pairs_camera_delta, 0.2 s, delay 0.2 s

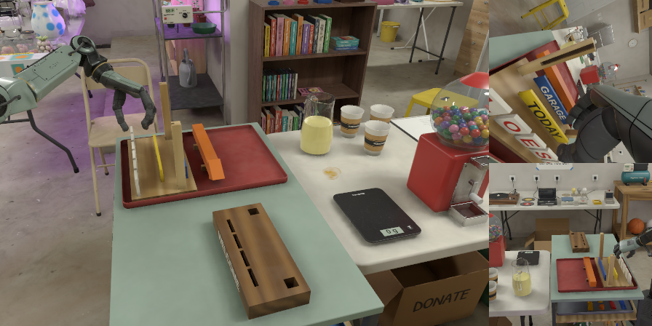R -330 -116 1153, 13 99 -3, 98 -13 15, 40, tips 20 27 149, 27 86 150, 5 86 150, -16 86 145. Base. Camera 650, 1 -85 -52

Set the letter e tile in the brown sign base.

position x=-14 y=+28 z=+16 rotation rx=-4.9 ry=-4.6 rz=-1.9 grip=-3 thumb thumb_x=+0 thumb_y=+1 thumb_z=+0 index index_x=+0 index_y=-2 index_z=+0 middle middle_x=+0 middle_y=-2 middle_z=+0 ring ring_x=+0 ring_y=-2 ring_z=+0
